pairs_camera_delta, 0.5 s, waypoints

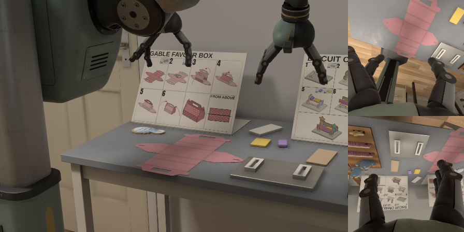R 279 -96 1086, 8 82 56, -96 -10 28, 126, tips 0 -75 145, 23 74 147, 0 74 147, -23 74 147. L -18 -162 1344, 4 96 27, 97 2 -22, 100, tips 0 61 146, 23 -103 129, 0 -57 147, -23 -103 129. Base. Camera 1261, -4 -96 -27

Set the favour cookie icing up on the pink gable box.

R: position x=+36 y=+19 z=+33 rotation rx=+19.4 ry=-20.5 rz=-6.1 index index_x=+0 index_y=+0 index_z=+0 | L: position x=-24 y=+34 z=+84 rotation rx=-1.0 ry=-22.0 rz=-6.5 grip=-27 thumb thumb_x=+0 thumb_y=-13 thumb_z=-1 index index_x=+0 index_y=+0 index_z=+0 middle middle_x=+0 middle_y=+14 middle_z=-2 ring ring_x=+0 ring_y=+0 ring_z=+0 | base forward=+0 left=+0 turn_left=+0.0
